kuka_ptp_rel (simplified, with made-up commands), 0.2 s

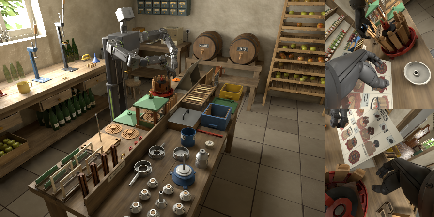R joints 78 25 -96 101 48 -55 52, 512 32 185, 0 0 -100, 79 61 0, 28, tips 13 19 104, 20 60 106, 6 59 105, -8 34 53, -19 33 47. L joints 99 73 -124 116 100 -32 -31, 431 245 179, 0 0 -100, -48 88 0, 47, tips 12 -9 105, 20 -68 105, 5 -69 106, -8 -34 56, -18 -33 50. Torso joints 839. Base. Camera 1334 -1715 907, -41 78 -47, 89 46 -2

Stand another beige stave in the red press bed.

R: PTP_REL {A1 -0.80, A2 3.41, A3 1.02, A4 -2.46, A5 -0.93, A6 -0.16, A7 1.78}
R: GRIP(28.3)
R: SET_ring({ring_x 0.1, ring_y 0.2, ring_z 1.3})
L: PTP_REL {A1 -0.04, A2 0.07, A3 0.01, A4 -0.03, A5 0.12, A6 0.01, A7 -0.19}
L: GRIP(47.3)
